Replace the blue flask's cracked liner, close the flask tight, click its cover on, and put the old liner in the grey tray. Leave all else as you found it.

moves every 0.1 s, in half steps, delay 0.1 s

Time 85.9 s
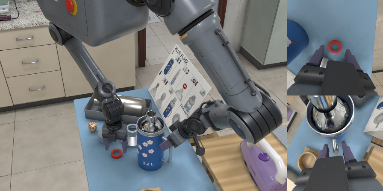C536 R518722473455582536563500577044e557619389 L466752495500600500402500521067e419634540

R500500500500500500460
R502500501500500500462
hold
hold
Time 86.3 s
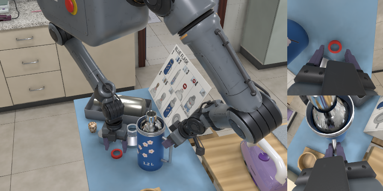C536 R518722473455582536563500577013e557619389 L466752495500600500402500521067e419634540

hold
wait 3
L502518501
L502534501
L501534498
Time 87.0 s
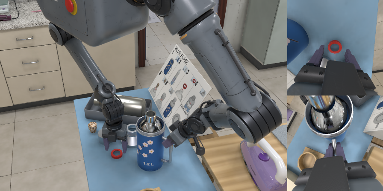C536 R518722473455582536563501577013e557619389 L466754495500600500402500521067e420635539

L500528500
L500516500
hold
hold
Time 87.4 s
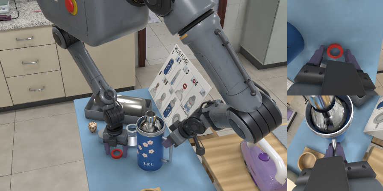C536 R518722473455582536563501577013e557619389 L466760495500600500402500521067e423636535

L501500498500500500467
hold
hold
hold
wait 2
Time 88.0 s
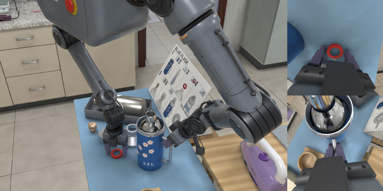C536 R518722473456582536563501577013e557619389 L466760495500600500402500521050e423636535

hold
hold
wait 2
L500480500500496500500
L500458500500492500500
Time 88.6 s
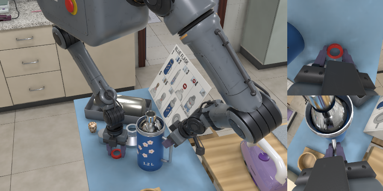C536 R518722473455582536563500577013e557619389 L466758495500600500402500520049e422636536

L497442501500482500500
L498434499500472500500
L500430500500466500500
L500428500500464500500
